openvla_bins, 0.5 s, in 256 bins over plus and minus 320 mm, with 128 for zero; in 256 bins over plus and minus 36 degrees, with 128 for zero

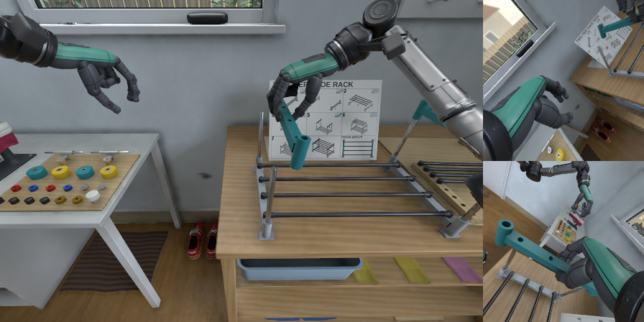R 98 -100 445, -23 78 58, -97 -18 -14, 17, tips 15 30 124, 23 62 126, 6 62 125, -10 43 56, -22 41 51. L -259 -131 442, 13 64 76, -49 71 -51, 30, tips 15 -24 125, 24 -69 126, 6 -69 126, -10 -40 66, -21 -39 59. Base. Head 0 27. Camera 471, 0 -80 -60

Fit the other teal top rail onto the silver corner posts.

116 129 137 128 138 116 6 128 128 128 128 128 128 128 128 128 128 128 128 128 128 128 128 128 128 128 128 128 79 128 128 128 128 128 128 128 128 128 128 128 128 128 128 128 128 128 128 128 128
